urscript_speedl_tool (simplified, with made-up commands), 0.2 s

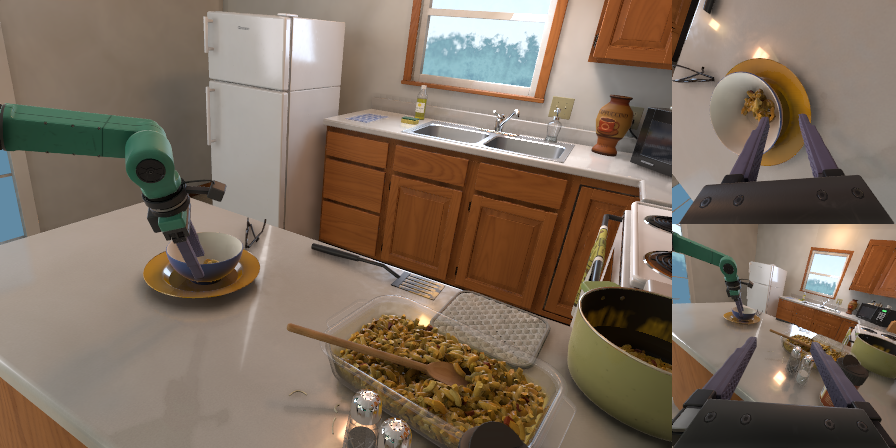R -7 293 232, 4 7 100, 99 -12 -3, 80. L -223 413 750, 18 92 35, 22 30 -93, 43. Camera 498, 3 39 92, 100 -8 0

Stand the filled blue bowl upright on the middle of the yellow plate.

right: speedl(in_tool([0.000, 0.000, 0.000, 0.00, 0.00, 0.00]), a=5)
right: rq_move(0)
left: speedl(in_tool([-0.037, 0.055, -0.180, 0.00, 0.00, 0.00]), a=5)
left: rq_move(107)
